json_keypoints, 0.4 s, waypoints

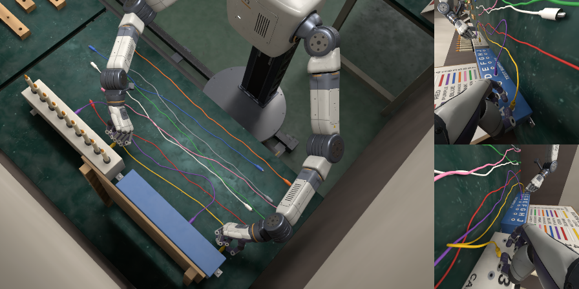R 706 -102 70, 73 3 -68, -4 100 0, 6, tips 20 32 106, 19 62 107, 7 45 65, -10 42 57, -22 41 52. L 712 425 65, 74 11 -66, -4 99 12, 5, tips 20 -33 105, 21 -61 107, 7 -44 63, -10 -42 56, -22 -42 51. Base. Camera 933 435 1490, -31 -18 -93, -68 73 9
{"right": {"points": [618.0, -104.8, 151.9, 706.6, -114.9, 70.5, 705.6, -88.6, 70.4], "thumb": [20.4, 31.7, 105.8], "index": [18.7, 61.5, 107.3], "middle": [6.7, 44.7, 64.8], "ring": [-9.9, 42.2, 57.0], "little": [-21.9, 41.0, 51.6]}, "left": {"points": [623.3, 411.9, 143.7, 712.0, 437.6, 66.0, 713.0, 413.2, 63.0], "thumb": [19.8, -33.3, 105.1], "index": [20.5, -61.3, 107.1], "middle": [6.6, -44.5, 63.2], "ring": [-10.2, -41.6, 56.5], "little": [-21.8, -41.7, 51.4]}, "base": [0.0, 0.0, 0.000]}

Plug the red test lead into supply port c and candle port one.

{"right": {"points": [586.6, -109.5, 158.9, 668.8, -145.7, 78.0, 676.1, -117.2, 78.0], "thumb": [18.3, 29.8, 106.4], "index": [18.2, 64.0, 107.5], "middle": [5.7, 43.2, 73.4], "ring": [-9.9, 39.2, 64.4], "little": [-20.5, 37.9, 57.8]}, "left": {"points": [599.1, 395.6, 151.0, 679.4, 444.1, 74.8, 688.1, 416.4, 71.9], "thumb": [18.3, -30.6, 106.0], "index": [18.1, -64.4, 107.6], "middle": [6.6, -43.4, 73.5], "ring": [-10.3, -40.7, 62.4], "little": [-21.7, -39.4, 56.0]}}
